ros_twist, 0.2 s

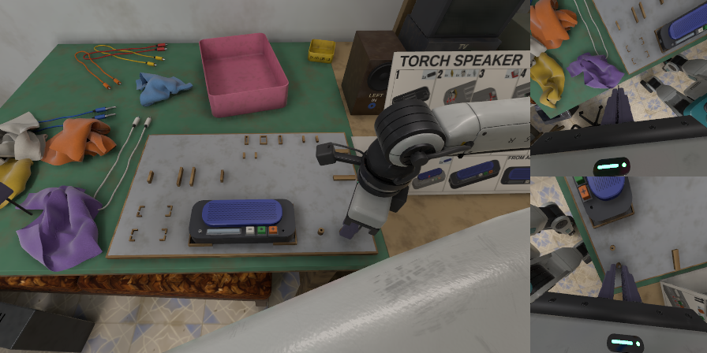R 283 -257 42, 0 0 -100, 69 -72 0, 14. L 435 245 228, 0 0 -100, -63 -78 0, 2. Base. Head -21 54. Camera 138 -26 514, 55 -21 -81, -35 -94 0

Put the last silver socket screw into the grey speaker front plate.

right_twist: {linear: {x: 0.000, y: 0.001, z: -0.016}, angular: {x: 0.00, y: 0.00, z: 0.00}}
right_gripper: {position: 0.014}
left_twist: {linear: {x: 0.000, y: 0.000, z: 0.000}, angular: {x: 0.00, y: 0.00, z: 0.00}}
left_gripper: {position: 0.000}
cmd_vel: {linear: {x: 0.000, y: 0.000}, angular: {z: 0.00}}
head: {pan: 0.00, tilt: 0.00}
